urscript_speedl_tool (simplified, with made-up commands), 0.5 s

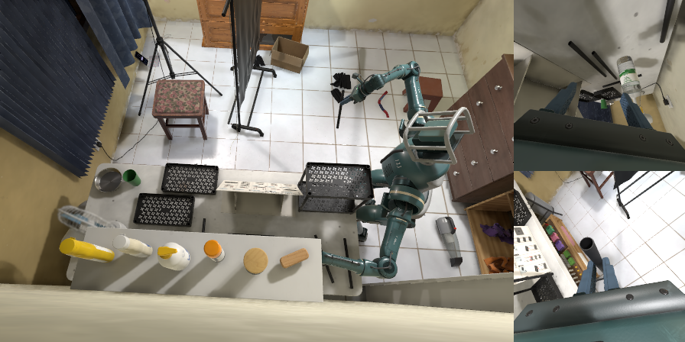R 495 1292 959, -54 84 5, 46 24 85, 13. L 131 1399 202, -64 72 27, -62 -27 -73, 80. Base. Camera 1582, 2 92 39, 100 -2 0

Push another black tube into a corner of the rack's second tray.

right: speedl(in_tool([0.036, -0.002, 0.018, -0.01, 0.23, -0.40]), a=5)
right: rq_move(254)
left: speedl(in_tool([0.172, 0.095, 0.065, -0.23, 0.06, -0.68]), a=5)
left: rq_move(70)
set_base([0.000, 0.000, 0.000])
